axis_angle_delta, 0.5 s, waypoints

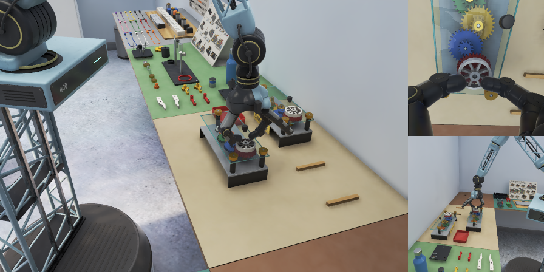R 653 44 122, 5 3 -100, 86 51 5, 21, tips 0 -26 158, 30 125 157, 0 18 160, -30 124 157. Base. Camera 669 -787 666, -14 83 -54, 99 17 0

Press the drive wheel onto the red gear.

position: 0.0 0.0 -0.3; gripper: 0.4; thumb: 0.0 0.8 0.0; index: 0.0 0.0 0.0; middle: 0.0 -0.9 0.0; ring: 0.0 0.1 0.0
base: 0.0 0.0 0.0
